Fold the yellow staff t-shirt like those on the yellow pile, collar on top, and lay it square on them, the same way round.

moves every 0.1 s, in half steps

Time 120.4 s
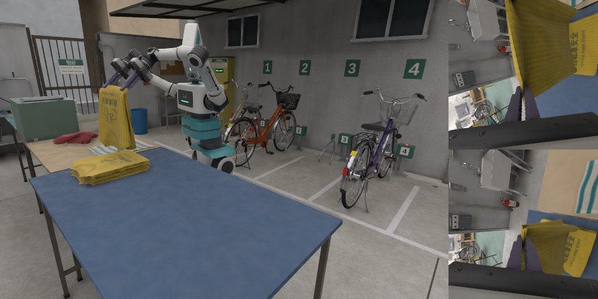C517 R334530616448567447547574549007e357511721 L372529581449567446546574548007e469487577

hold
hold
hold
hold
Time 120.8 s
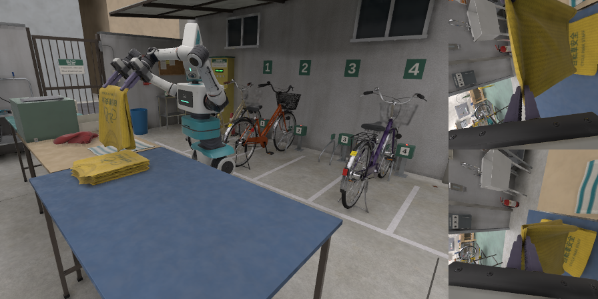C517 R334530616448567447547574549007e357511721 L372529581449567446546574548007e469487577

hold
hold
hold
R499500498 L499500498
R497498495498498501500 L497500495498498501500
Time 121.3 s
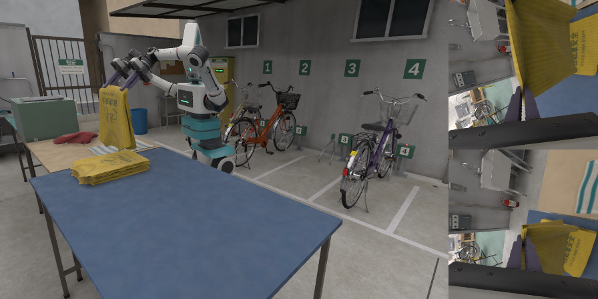C517 R334529616448567447547574549007e357511721 L371529581449567446546574548007e469487577

R493498490497498502500 L492500488
R488500486 L487500484498500501500
R485500481498502501500 L484500480497502502500
R483498478497502502500 L482500476
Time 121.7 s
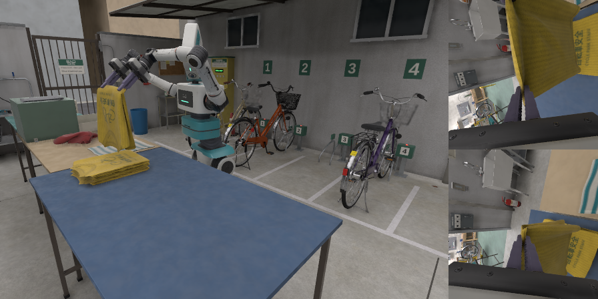C517 R332529613448566446545575548007e356512719 L369529578448566445545576547007e468488576

R479498476495500503500 L479498473497502502500
R474500472495500503500 L476498471496502505500
R473500467496502505500 L471498467496500505500
R472498466496502505500 L470500462493500504500e491506497
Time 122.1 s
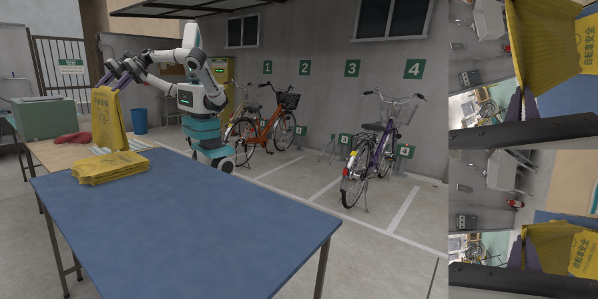C517 R327529607446563444544578545007e356513715 L363529571446563444544578546007e466490574

R469498465493502504500 L468500463493502504500e492506496
R467498465493502504500 L466498463494502506500e490512492
R464498461493502507500 L465498458494502506500e488514493
R465500458493502507500 L464498457493502504500
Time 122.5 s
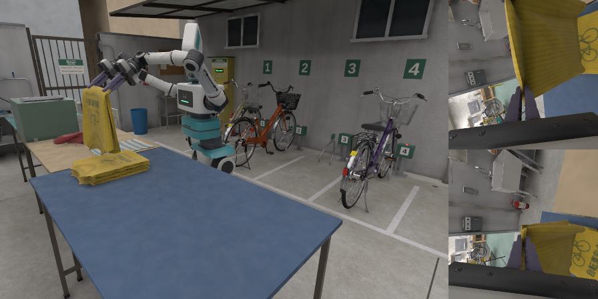C517 R319529599443558442541581542007e356514709 L356529563443559442541581542007e464492573

R465500458494500506500 L464498457494502506500
R463498460494500506500 L462498458493502507500
R463498460493502507500 L462500458493500507500
R462498461493502507500 L462500458493500507500
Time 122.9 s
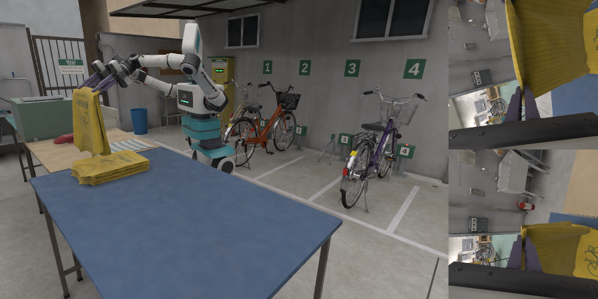C517 R311529589440554441538584538007e357516701 L347529553440554440538584538007e460496572

R462500461493500507500 L462500458493502507500e483512499
R463502460493500507500 L463502460493502507500
R464504461492500506500 L464502461493500507500
R466502463493502507500 L466504463493500507500
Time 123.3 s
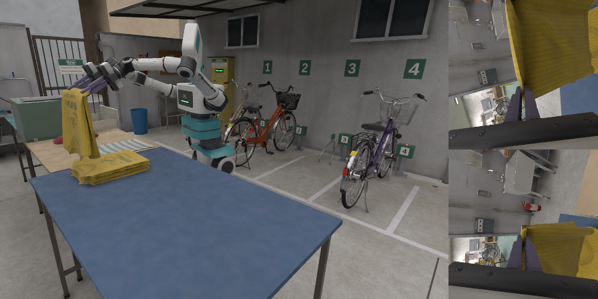C517 R303530581438548438534588534007e358519693 L339530544438548438534588534007e455500571

R468504466493502507500 L467504465493502507500
R469504468493500507500 L468504466493502504500
R471504471494500506500 L470504470493500504500
R474504472494500506500 L474504472494500506500
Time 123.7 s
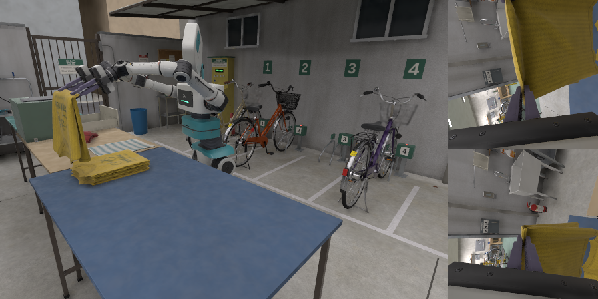C517 R296531573435542437530591530007e360522686 L332531537436543436531590530007e450504571

R476504475 L477504477496500505500
R478504478495500503500 L480502477496500505500
R482502483495500503500 L483504482496500505500e488508503
R487502487 L487502484e492504506
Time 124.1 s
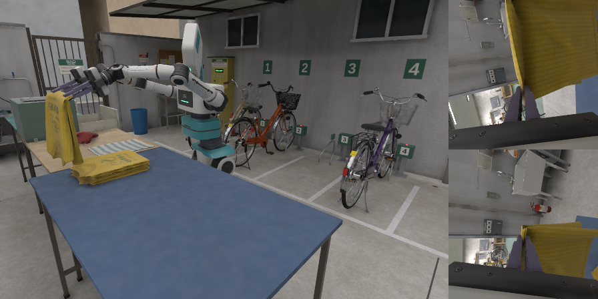C517 R291532568434539435528592527007e363525679 L327532532434539436528592527007e447507572

R492500491497502502500 L492500491497500502500
R496500493 L494500494
R496500498
hold
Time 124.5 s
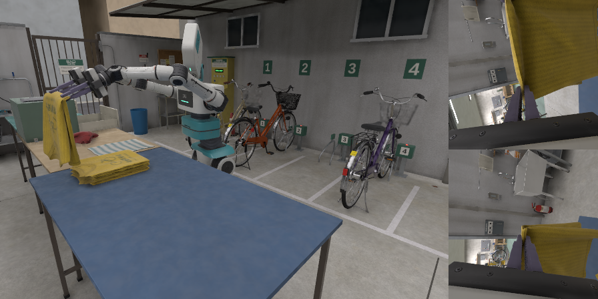C517 R290532567434538435527593526007e364526677 L326532530434538435527593526007e445508572

hold
hold
hold
hold
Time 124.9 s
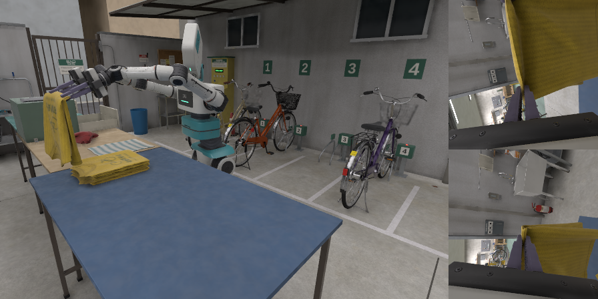C517 R290532567434538435527593526007e364526677 L326532530434538435527593526007e445508572

hold
R501498502
hold
hold
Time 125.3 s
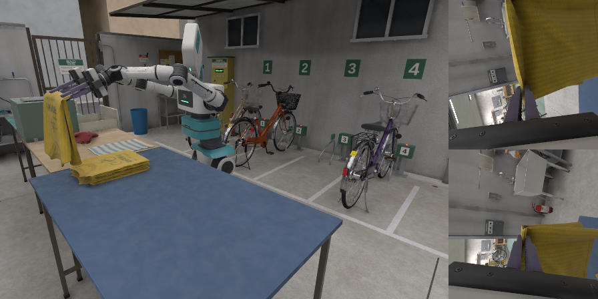C517 R290532567434538435527593526007e364526677 L326532530434538435527593526007e445508572

hold
hold
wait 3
R500506500501498502500 L503508501
R500514500 L503516501
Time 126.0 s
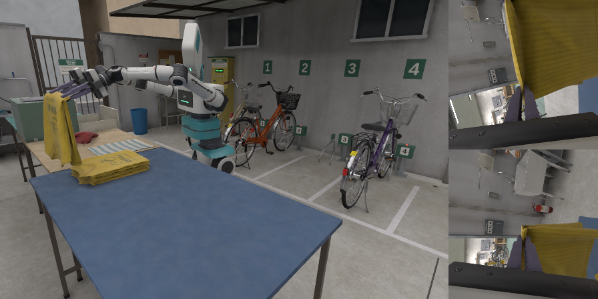C517 R290533567434538435526593527007e364526678 L326533530434537435527593526007e446508572

R498522501 L500520500
R498524501500500500500 L500522500
R500526500 L500526500502500499500
R502526499502500499500 L501528502
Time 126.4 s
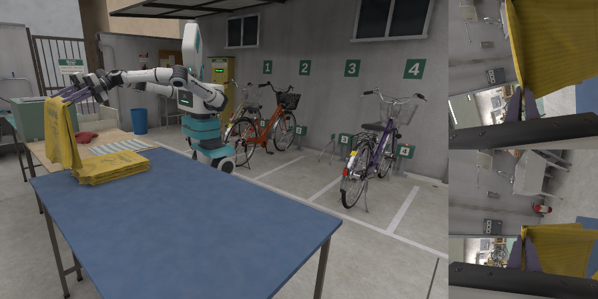C517 R290539567434538435527593527007e362528679 L326539530434538435527592527007e446510571

R500530500 L503530501
R499532503502500499500 L503532501
R503534505 L505534504501500497500
R508534509501500497500 L508534509
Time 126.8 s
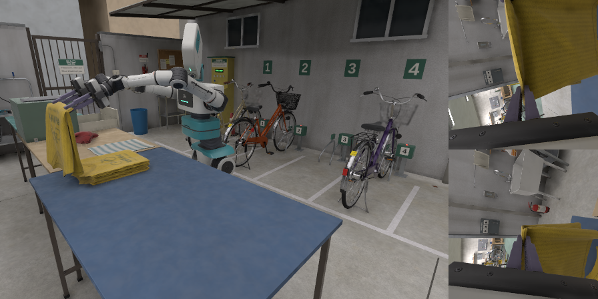C517 R290546568435540436527592528007e360531681 L327546531434540436528592527007e446512569

R513532513 L512532511502500499500e507498496
R514528517503500498500 L516528513503500498500
R520526523503500498500 L522524522502500496500
R525522527503500498500 L525522527502500496500
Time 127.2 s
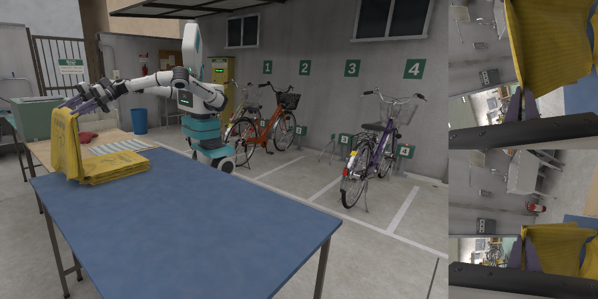C517 R294551571435542436529591530007e357532686 L330552534435542436530591529007e447511568

R529522529504500495500 L529520529503500498500
R530520530504500495500 L532522529505500497500
R530522530504500495500 L532524529504500495500
R529524529504500495500 L529524529504500495500e511488498
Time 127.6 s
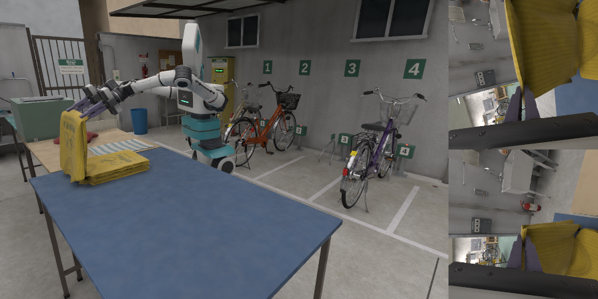C517 R301557578437546438532589533007e354532694 L337557542436546438533589532007e451510566

R528528527504500495500 L529526529504500495500
R529528529505500497500 L531528528504500495500
R529530529505500497500 L529530526504498495500
R528530527504500495500 L528530527504498495500
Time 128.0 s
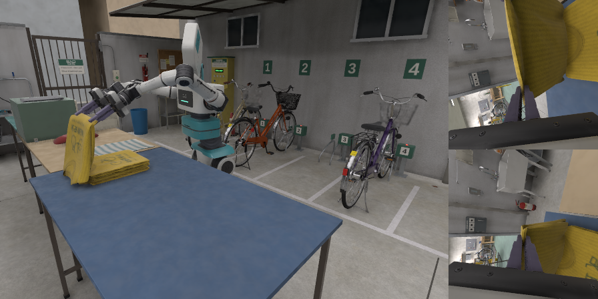C517 R307563585438550439535587535007e352533700 L344563548438550439535587535007e453508565

R526532528506500494500e496498522 L528530527506500494500
R526532528506502494500 L528530527
R527530525504502495500 L528530527504500495500
R525532527503500498500 L527534525504500495500e503496501
